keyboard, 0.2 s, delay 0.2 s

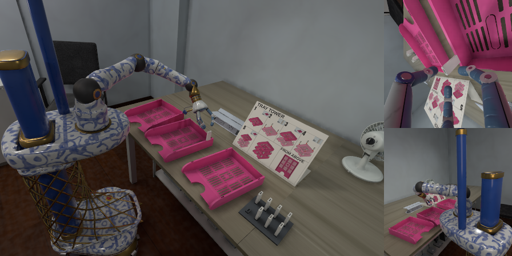R 148 684 1049, 41 70 -59, 48 38 79, 46, tips 0 -31 146, 27 16 146, -27 16 147. Base. Camera 822, 5 56 83, 100 -10 0

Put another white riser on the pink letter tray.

> r16 x1
